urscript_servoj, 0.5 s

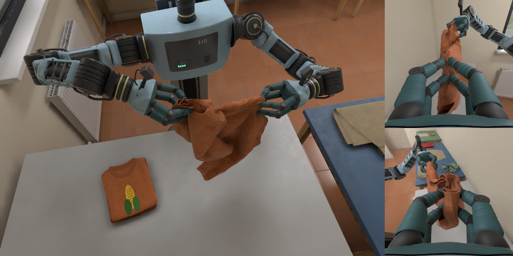R joints 129 65 -99 109 141 -50 62, 470 -96 1302, 32 84 -44, 94 -35 2, 2, tips 16 -6 131, 19 12 132, -19 9 132, -19 -8 131. L joints 35 46 -10 110 128 -63 42, 466 120 1240, 13 -99 1, -99 -13 -4, 0, tips 19 4 132, 19 -11 132, -19 -8 132, -19 7 132. Torso joints 715. Base. Camera 810 -125 1753, -53 7 -84, 23 97 -6
servoj([2.2522, 1.1269, -1.7320, 1.9004, 2.4535, -0.8692, 1.0746]) # right
rq_move(250) # right
set_thumb([0.016, -0.006, 0.131]) # right
set_index([0.019, 0.012, 0.132]) # right
set_middle([-0.019, 0.009, 0.132]) # right
set_ring([-0.019, -0.008, 0.131]) # right
servoj([0.6099, 0.8002, -0.1768, 1.9152, 2.2256, -1.1023, 0.7305]) # left
rq_move(255) # left
set_thumb([0.019, 0.004, 0.132]) # left
set_index([0.019, -0.011, 0.132]) # left
set_middle([-0.019, -0.008, 0.132]) # left
set_ring([-0.019, 0.007, 0.132]) # left
set_torso([0.715])
set_base([0.000, 0.000, 0.0000])

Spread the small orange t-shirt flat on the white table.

servoj([2.2465, 1.1240, -1.7670, 1.9227, 2.3800, -0.9188, 1.1094]) # right
rq_move(255) # right
set_thumb([0.019, 0.023, 0.112]) # right
set_index([0.019, -0.029, 0.101]) # right
set_middle([-0.019, -0.032, 0.100]) # right
set_ring([-0.019, 0.030, 0.101]) # right
servoj([1.0844, 0.8839, -0.3336, 1.8240, 2.0786, -1.2783, 0.9751]) # left
set_thumb([0.019, -0.026, 0.111]) # left
set_index([0.019, 0.030, 0.101]) # left
set_middle([-0.019, 0.033, 0.100]) # left
set_ring([-0.019, -0.033, 0.100]) # left
set_base([0.000, 0.000, 0.0002])
